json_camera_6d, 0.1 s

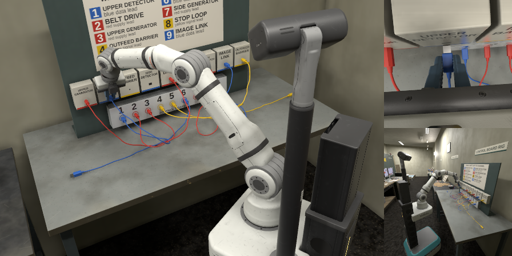R -332 -128 1595, -16 54 83, 89 -28 36, 15. Base. Camera 936, -6 -84 -54
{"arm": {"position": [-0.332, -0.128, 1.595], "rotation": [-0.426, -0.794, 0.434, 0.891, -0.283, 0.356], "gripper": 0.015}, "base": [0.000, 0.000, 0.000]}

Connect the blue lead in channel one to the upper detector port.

{"arm": {"position": [-0.334, -0.131, 1.599], "rotation": [-0.426, -0.794, 0.433, 0.890, -0.283, 0.357], "gripper": 0.000}, "base": [0.000, 0.000, 0.000]}
